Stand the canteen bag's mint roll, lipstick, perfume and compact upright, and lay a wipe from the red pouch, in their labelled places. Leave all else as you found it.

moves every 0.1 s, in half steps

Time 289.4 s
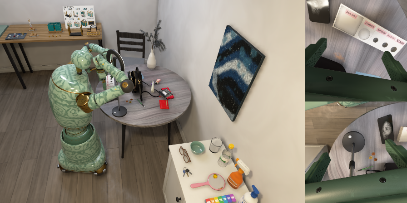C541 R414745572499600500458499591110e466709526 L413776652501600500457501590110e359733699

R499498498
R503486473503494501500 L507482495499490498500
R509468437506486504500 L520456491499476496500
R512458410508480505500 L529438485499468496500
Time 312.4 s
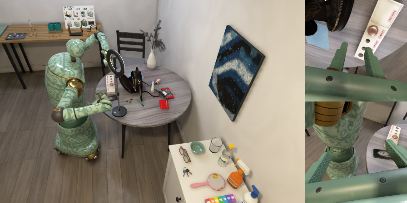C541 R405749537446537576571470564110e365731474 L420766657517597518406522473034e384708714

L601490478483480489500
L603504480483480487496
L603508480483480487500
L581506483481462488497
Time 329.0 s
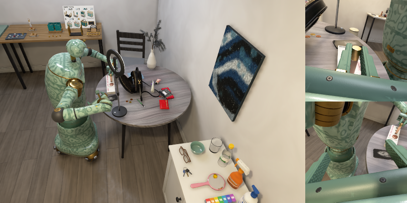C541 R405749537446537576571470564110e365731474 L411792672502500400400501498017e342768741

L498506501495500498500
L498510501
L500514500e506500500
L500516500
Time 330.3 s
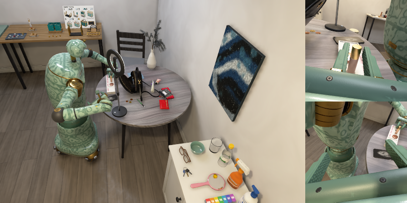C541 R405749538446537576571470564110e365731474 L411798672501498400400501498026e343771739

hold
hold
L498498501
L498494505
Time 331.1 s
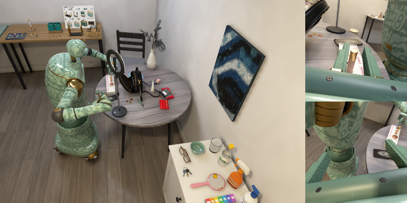C541 R405749538446537576571470564110e365731474 L410792679502499400400501498027e341767741

L501498502
hold
L500496500502500499493
L500476500515496499500
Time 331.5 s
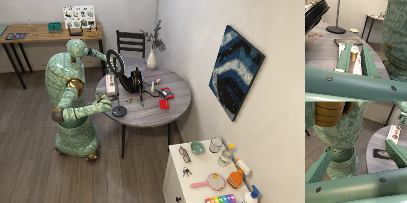C541 R405749538446537576571470564110e365731474 L410791679502501400400501498019e341767741

L502452499527492499495
L500442500533490498500
L501442502534492500500
L503442503534492500500
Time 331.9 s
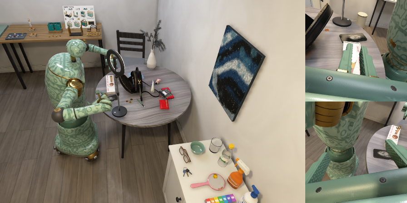C541 R405749538446537576571470564110e365731474 L411779679508525404400503492015e335757744

L505442502533492498500
L509444497533492498500
L516446490534492500500
L525452482534490500500e530470500
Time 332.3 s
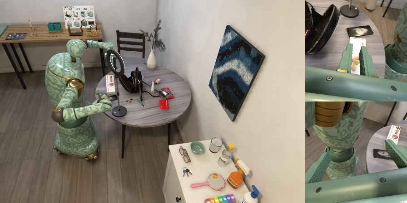C541 R405749538446537576571470564110e365731474 L413768679514547413401506488015e335749745

L533460473533492498500
L537472467535492498500
L542484463536492500500
L545492460534492500500
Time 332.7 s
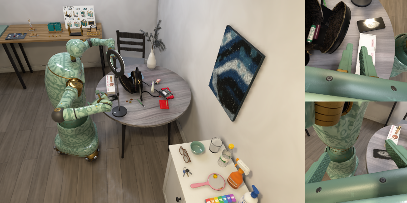C541 R405749538446537576571470564110e365731474 L422762671519570432402511484015e348744744

L547498460533492498500
L545502460533492498500
L546504462534492500500
L546506462536492500500
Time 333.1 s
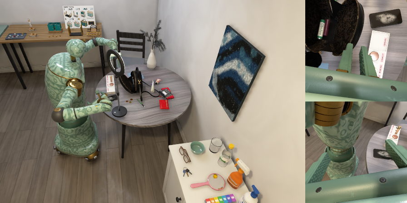C541 R405749538446537576571470564110e365731474 L431762663522584450403515482015e366737737

L545506460535492498500
L545504460533492498500e572446440
L546502462534492500500
L544502463536492500500
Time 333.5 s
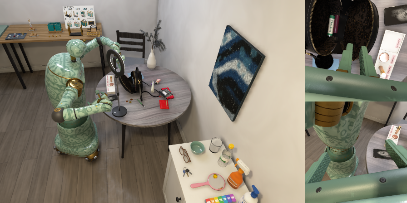C541 R405749538446537576571470564110e365731474 L441764654525594475404520481015e383725723

L543502461536492500500
L543502461534492500500
L542506463532494499500
L536530481520496497500
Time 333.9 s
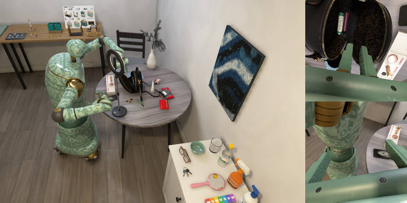C541 R405749537446537576571470564110e365731474 L452766645526597504405526482015e395716704

L527556499
L524572508501500497500
L524572508501502496500
L523570504
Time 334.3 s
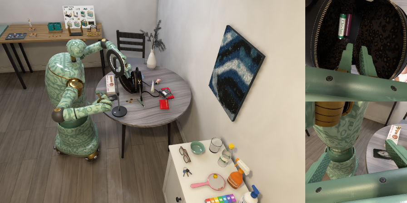C541 R405749537446537576571470564110e365731474 L458781646528596506406528482015e398723701

L521564505499500496500
L512540504
L503512503
hold
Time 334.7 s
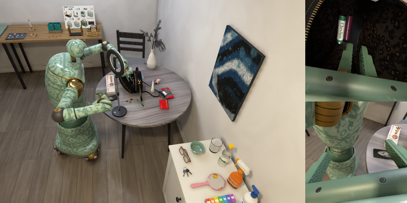C541 R405749538446537576571470564110e365731474 L460788646529596505406529482015e400729701

hold
L501530508
L506560517501500497500
L517568517504500492500
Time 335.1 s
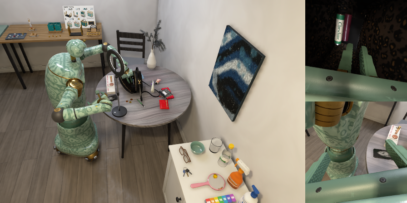C541 R405749538446537576571470564110e365731474 L462797649530595506407531482015e400733702

L529560515505500485500
L543550512504502477500
L550542509502502471500
L546534498501502480500
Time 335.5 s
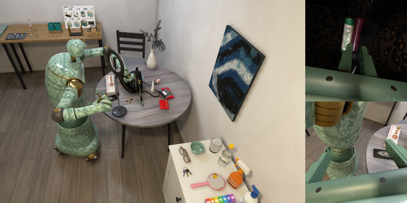C541 R405749538446537576571470564110e365731474 L471808651545589508413546483015e401741702

L534530488500502494500
L521524475500500506500
L510520469499498515500
L503518478
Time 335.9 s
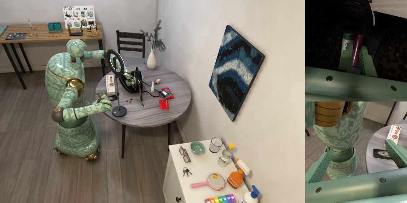C541 R405749537446537576571470564110e365731474 L476813645540591507410540483015e404745693

L499518492499500504500
L491510499499500509500
L482502496497500516500
L475502496495500521500
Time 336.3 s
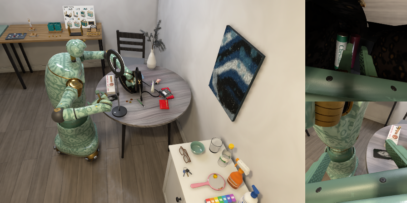C541 R405749537446537576571470564110e365731474 L474815645534594507408535483015e405746691

L475504496495500521500
L475504496497500520500
L477500496497500520500
L485494499497498514500
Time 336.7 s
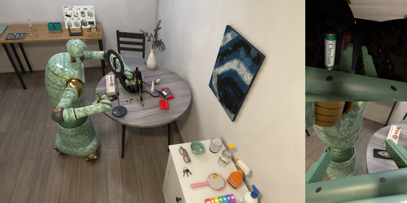C541 R405749537446537576571470564110e365731474 L469815644518598503403518482015e405746689

L497488499499498504509
L516486492502498493500
L527490486503498484500
L519494489502498489500
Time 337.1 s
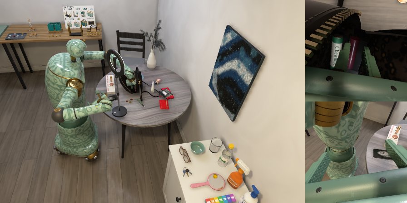C541 R405749537446537576571470564110e365731474 L472813642524597505405524481024e406745687

L507498495
hold
hold
hold
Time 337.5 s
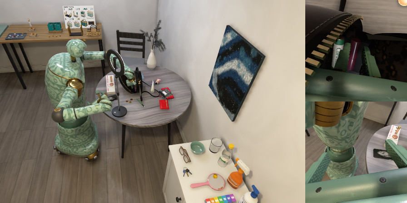C541 R405749537446537576571470564110e365731474 L473813641524597505405525480024e406745687

hold
hold
hold
L501506504499498496500
L505514507500496494500
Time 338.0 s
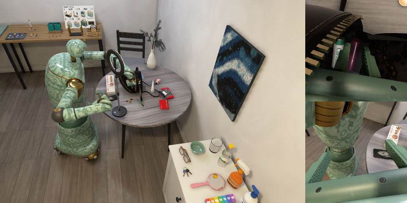C541 R405749537446537576571470564110e365731474 L473813642525597505406526480024e406745687

L505522507500498494500
L506522504501500496500
L503514501501500497500
hold
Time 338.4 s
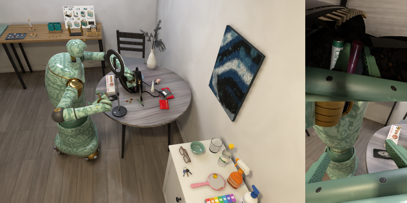C541 R405749537446537576571470564110e365731474 L474817643528596505407529479024e406748687

hold
L500500500499500498494
hold
L500500500500500500500
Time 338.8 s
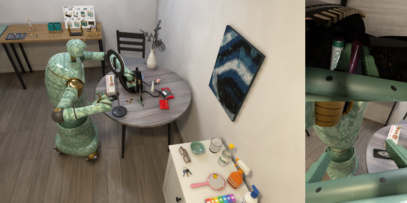C541 R405749537446537576571470564110e365731474 L474817643529596505407530479020e406748688

L500500500500500500494
hold
hold
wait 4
L497488499501500502500
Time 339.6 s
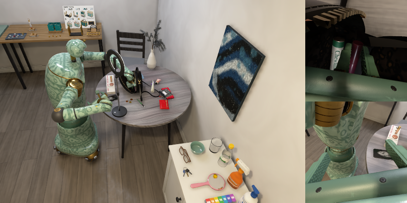C541 R405749537446537576571470564110e365731474 L474817643529596505407529479020e406748688

L494474502500500500500
L492466524500506487500
L489466545502510476500
L485468542504506475500e475486565
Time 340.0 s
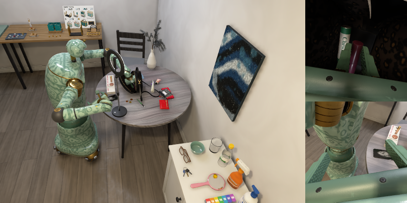C541 R405749538446537576571470564110e365731474 L472810649540592505410540483020e403744697

L484470525507498485500
L470466506505496502500
L456458495501498519500
L454448489496500523500
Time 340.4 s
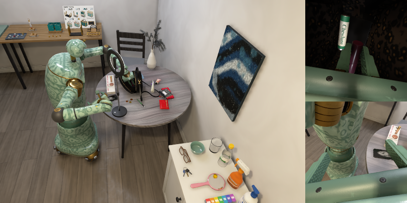C541 R405749537446537576571470564110e365731474 L465802650537593507409537483020e400738702

L461440486494500519500
L472434482496500512500
L482436479498500507500
L490460484
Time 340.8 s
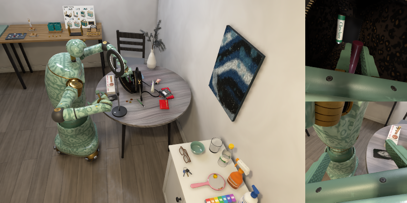C541 R405749537446537576571470564110e365731474 L460790647530595505406530482020e399729702

L498486494501500502500
L500498500
hold
hold
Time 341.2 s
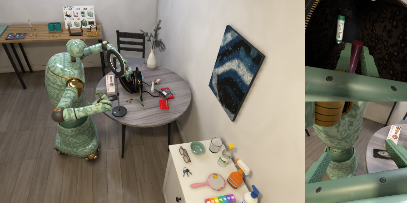C541 R405749537446537576571470564110e365731474 L460788646529596505406529482020e400728701

L484452497499500504500
L470408494497500510500
L462392490498500511500
L462400495495500510500
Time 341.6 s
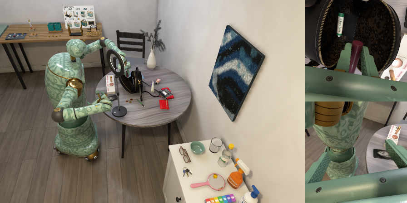C541 R405749537446537576571470564110e365731474 L455773645524597504405524482020e397719701

L457436511484502508500
L452472532472506504500
L449490542466506500500
L449492542464506500500
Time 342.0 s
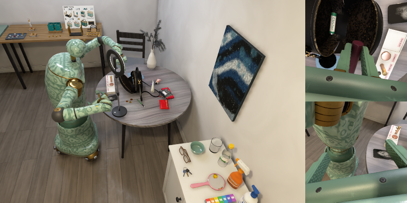C541 R405749538446537576571470564110e365731474 L443764652521596483403518481020e388719715

L449490540465506502500
L449490540465506502500
L449490542464508500500
L447490543464508500500
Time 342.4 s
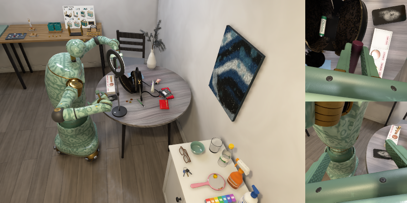C541 R405749537446537576571470564110e365731474 L434762660520590460403514482020e373730732

L449488540466506500500
L449486540466506500500
L449488540464508500500
L449490542465508502500
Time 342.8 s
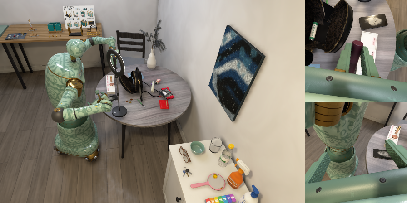C541 R405749537446537576571470564110e365731474 L422759670517574435402509484020e355738742

L449494542465508502500
L449500542464506500500
L452514539466506500500
L457530535466508500500
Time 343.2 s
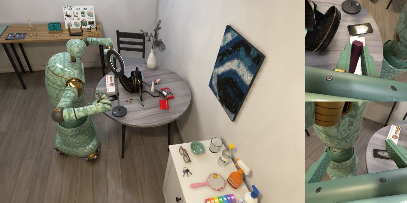C541 R405749538446537576571470564110e365731474 L411760679513554417401505487020e337744745

L468544524466508500500
L478552515467508502500
L486558507467508502500
L492560501466508500500
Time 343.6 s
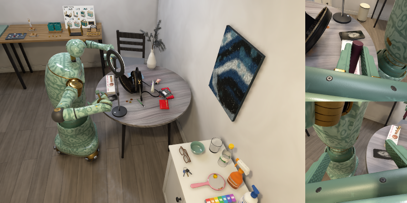C541 R405749537446537576571470564110e365731474 L407770682509533406400502492020e331749745

L495560498466506500500
L495560498466506500500
L497560497466508500500
L497560499468508501500
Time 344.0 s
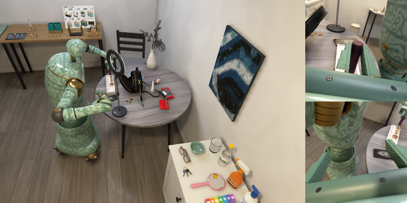C541 R405749538446537576571470564110e365731474 L407784682503507400400501497020e335759744

L497564499481504501500
L497562499
L497538499
hold
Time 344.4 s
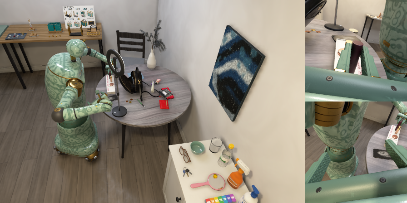C541 R405749538446537576571470564110e365731474 L407796682502498400400500498020e339766741

L500500500
hold
hold
L505500507
L511502513
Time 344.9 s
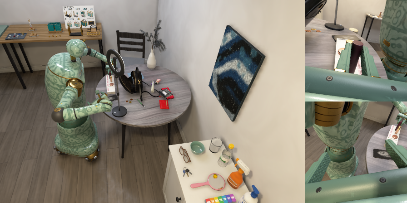C541 R405749537446537576571470564110e365731474 L407796683502499400400500498020e340766741

L510506509502500499500
L503510503
L498514501
L497516499
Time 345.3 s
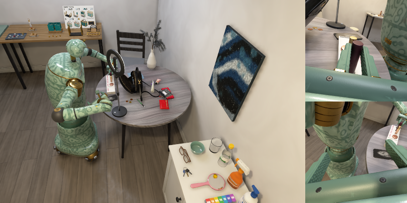C541 R405749537446537576571470564110e365731474 L408798684502500400400500498020e341768741

L500522500
L500524500
L497516499
Le505494502
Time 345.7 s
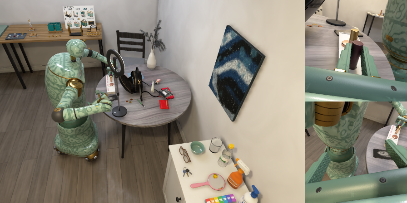C541 R405749538446537576571470564110e365731474 L408803684502499400400500498020e342770740

hold
hold
L500502500501500502510
L500502500501500502509
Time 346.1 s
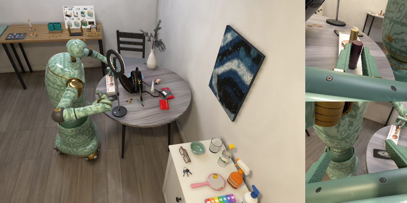C541 R405749538446537576571470564110e365731474 L408803684502499400400500498030e343769740

hold
hold
hold
hold
L498494505
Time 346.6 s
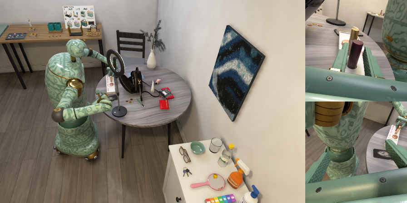C541 R405749538446537576571470564110e365731474 L408803684502499400400500498029e343769740

L497474527
L497458546
L500468534
L500486513
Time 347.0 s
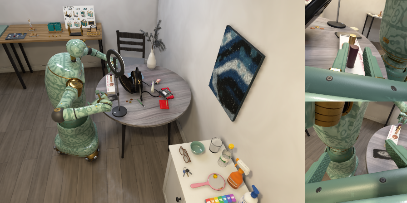C541 R405749538446537576571470564110e365731474 L408797691502500400400500498029e341765741

hold
hold
L500474500513496506494
L502446499528492511500
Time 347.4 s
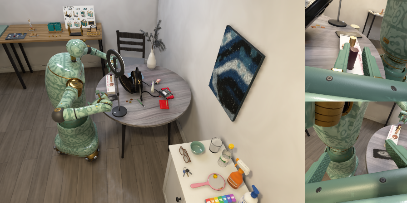C541 R405749538446537576571471564110e365731474 L408793691504507400400497496023e340763742

L503434501535490513494
L503434501533488516494
L503436503533486514496
L503436503533486514500
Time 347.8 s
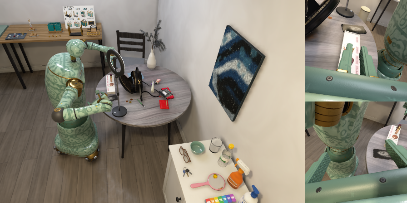C541 R405749538446537576571470564110e365731474 L409780691510530405401489487015e331752745

L506436498531486514500
L514438491531486514500
L523444481533484514500
L532452471532482512500
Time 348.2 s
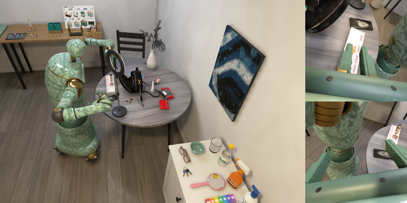C541 R405749538446537576571470564110e365731474 L413766688516556419406484470015e332746746

L539464462530482512500
L544478456530482512500e568478494
L545490454531482510500e572472489
L546498451531480508500
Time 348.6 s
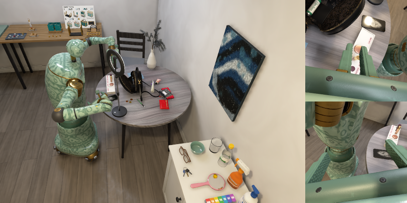C541 R405749538446537576571470564110e365731474 L421762680520573434411485456015e346741744

L546502451531478508500
L547506453531478508500
L547506453531478508500
L547506453530478506500
